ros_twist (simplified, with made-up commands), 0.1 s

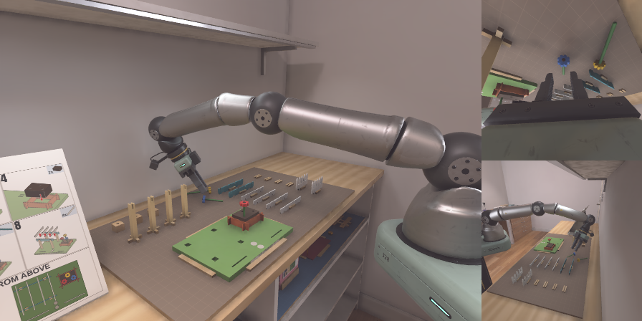R 507 -437 866, -52 2 -86, -4 -100 0, 30. Base. Camera 521 447 1202, -15 -95 -27, -99 15 0

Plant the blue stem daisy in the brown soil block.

twist: {linear: {x: 0.000, y: 0.000, z: 0.000}, angular: {x: 0.00, y: 0.00, z: 0.00}}
gripper: {position: 0.030}
cmd_vel: {linear: {x: 0.000, y: 0.000}, angular: {z: 0.00}}
